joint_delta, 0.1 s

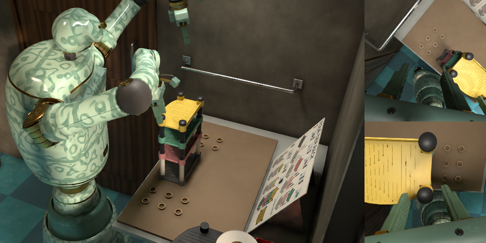R joints 127 12 -96 116 133 -98 133, 367 3 312, 22 -2 -98, -2 -100 1, 52. L joints 147 55 -101 106 163 -132 110, 422 288 479, 21 4 -98, 19 -98 1, 52. Torso joints 317. Base. Camera 552 -1130 1114, -8 81 -59, 99 11 2

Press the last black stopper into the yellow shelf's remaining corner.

R525508511491536488488500 L501500500501500500501500
